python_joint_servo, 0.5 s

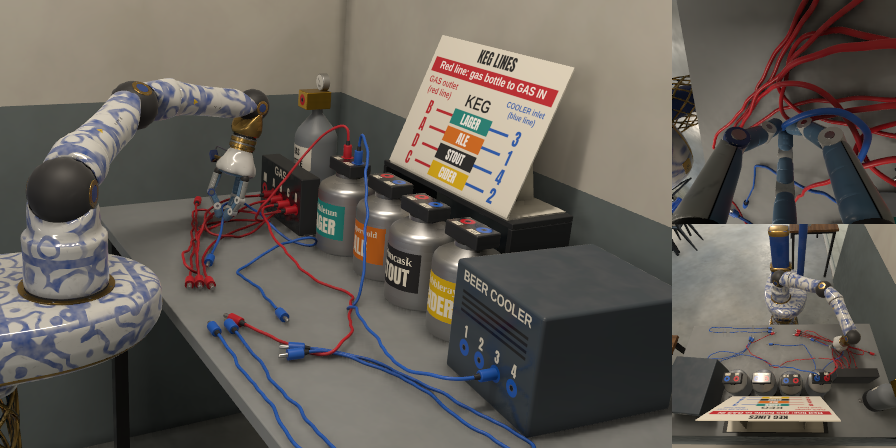R joints -60 74 -63 51 59 98 29, 482 357 827, -29 -10 -95, 93 -25 -26, 4, tips 0 -10 148, 9 5 147, -7 6 148. Torso joints 466. Base. Camera -202 -1406 1478, 46 83 -33, 88 -46 6
arm.servo_j([-1.045, 1.287, -1.092, 0.896, 1.025, 1.710, 0.506])
arm.gripper.move(0.004)
arm.move_thumb(0.000, -0.010, 0.148)
arm.move_index(0.009, 0.005, 0.147)
arm.move_middle(-0.007, 0.006, 0.148)
torso.move(0.466)
base.move(0.000, 0.000, 0.000)

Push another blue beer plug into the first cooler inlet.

arm.gripper.move(0.043)
arm.move_thumb(0.000, -0.031, 0.147)
arm.move_index(0.025, 0.014, 0.147)
arm.move_middle(-0.025, 0.014, 0.146)
